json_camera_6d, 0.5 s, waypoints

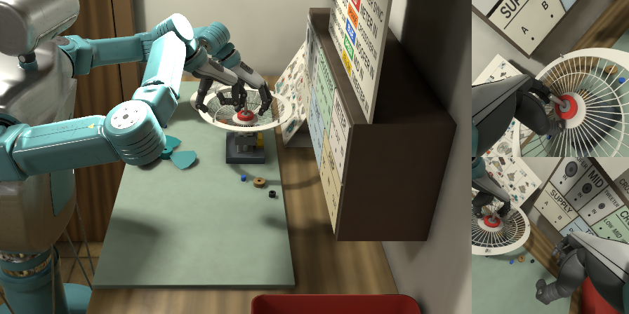R -34 -110 1299, -1 84 54, 100 -4 7, 40, tips 15 9 115, 15 84 117, 6 44 74. L 39 -136 1554, -1 84 55, -99 -10 12, 50, tips 14 -14 124, 24 -79 125, 7 -79 125. Base. Camera 1671, 1 -84 -54
{"right": {"position": [-0.034, -0.110, 1.299], "rotation": [-0.082, -0.539, 0.838, 0.997, -0.036, 0.075], "gripper": 0.040, "thumb": [0.015, 0.009, 0.115], "index": [0.015, 0.084, 0.117], "middle": [0.006, 0.044, 0.074]}, "left": {"position": [0.039, -0.136, 1.554], "rotation": [-0.158, 0.538, -0.828, -0.987, -0.098, 0.125], "gripper": 0.050, "thumb": [0.014, -0.014, 0.124], "index": [0.024, -0.079, 0.125], "middle": [0.007, -0.079, 0.125]}, "base": [0.000, 0.000, 0.000]}

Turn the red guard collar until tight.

{"right": {"position": [-0.035, -0.111, 1.299], "rotation": [-0.082, -0.539, 0.838, 0.997, -0.037, 0.074], "gripper": 0.039, "thumb": [0.015, 0.009, 0.115], "index": [0.015, 0.084, 0.117], "middle": [0.006, 0.044, 0.074]}, "left": {"position": [0.029, -0.137, 1.553], "rotation": [-0.158, 0.539, -0.827, -0.987, -0.096, 0.126], "gripper": 0.050, "thumb": [0.014, -0.015, 0.124], "index": [0.024, -0.080, 0.125], "middle": [0.006, -0.079, 0.126]}, "base": [0.000, 0.000, 0.000]}
